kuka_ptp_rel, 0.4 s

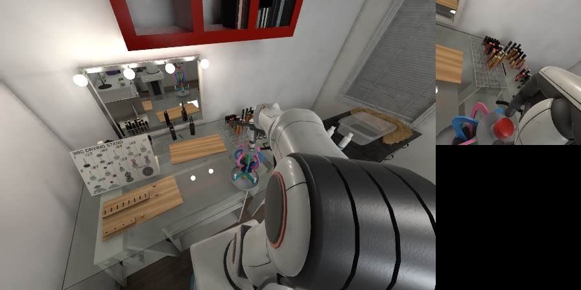R joints 30 -12 128 -11 31 -4, 486 -233 342, 0 -1 -100, 85 -53 1, 28, tips 21 32 176, 21 101 178, 9 62 105, -14 57 94, -31 56 84. Torso joints 557. Base. Camera 18 128 872, 68 -25 -69, -34 -94 0

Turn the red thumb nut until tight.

PTP_REL {A1 5.47, A2 2.39, A3 -2.31, A4 22.87, A5 5.35, A6 -39.89}
GRIP(28.2)
